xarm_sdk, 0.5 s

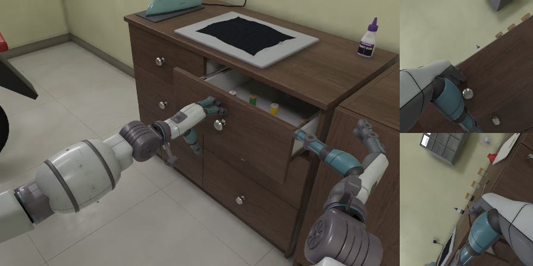R 773 -125 286, 47 88 8, 88 -46 -7, 119, tips 21 -14 152, 30 130 154, 6 130 155. L 806 253 73, 70 1 -71, -71 -1 -70, 119, tips 21 14 152, 30 -129 153, 6 -130 155. Camera 201 -342 700, 55 58 -60, 73 -69 0
right.set_servo_cartesian([772.5, -125.3, 286.5, -41.2, -83.6, -76.7])
right.set_gripper_position(850)
right.move_thumb(21.3, -13.5, 151.9)
right.move_index(30.0, 129.5, 153.6)
right.move_middle(5.7, 130.2, 154.5)
left.set_servo_cartesian([806.2, 253.4, 72.6, -135.5, 0.1, -88.9])
left.set_gripper_position(850)
left.move_thumb(21.4, 13.7, 151.9)
left.move_index(29.7, -129.1, 153.0)
left.move_middle(5.7, -130.1, 154.6)

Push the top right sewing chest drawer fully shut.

right.set_servo_cartesian([772.7, -125.3, 286.3, -41.3, -83.5, -76.6])
left.set_servo_cartesian([789.3, 254.2, 72.3, -135.8, 0.0, -88.7])
left.move_thumb(21.4, 13.5, 151.9)
left.move_index(29.7, -130.2, 153.1)
left.move_middle(5.8, -130.0, 154.5)
